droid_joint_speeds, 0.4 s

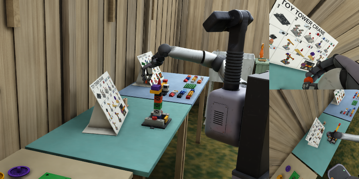R joints 119 37 80 86 -94 -73 48, 588 -88 283, 1 1 -100, 100 5 1, 8, tips 13 27 105, 20 47 106, 5 48 105, -8 36 47. Torso joints 657. Base. Camera -526 1132 651, 68 -69 -25, -70 -71 4

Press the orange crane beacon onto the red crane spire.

[0.03, 0.30, -0.04, -0.30, 0.04, -0.02, -0.39, 1.00, -0.001, 0.003, -0.003, -0.002, -0.003, -0.002, 0.000, 0.000, 0.000, 0.000, 0.000, 0.000, 0.000, 0.000, 0.000, 0.000]
